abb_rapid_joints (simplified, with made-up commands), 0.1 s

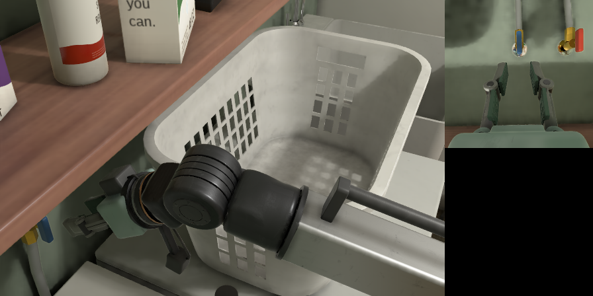R joints -10 105 241 228 -11 -49 13, 1124 159 249, 83 0 -56, 0 100 0, 33. Torso joints 502. Base. Camera 727 507 730, 37 -71 -60, -89 -46 -1
MoveAbsJ [-10.1,104.6,240.5,228.4,-10.9,-49.4,12.8], v10, fine, tool0;
g_MoveTo 33.4;
Set_torso [501.8];
Set_base [0.0,0.0,0.0];

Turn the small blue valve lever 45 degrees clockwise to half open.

MoveAbsJ [-9.8,101.8,258.6,246.7,-11.6,-44.8,13.4], v800, fine, tool0;
Set_base [-0.1,0.0,0.0];
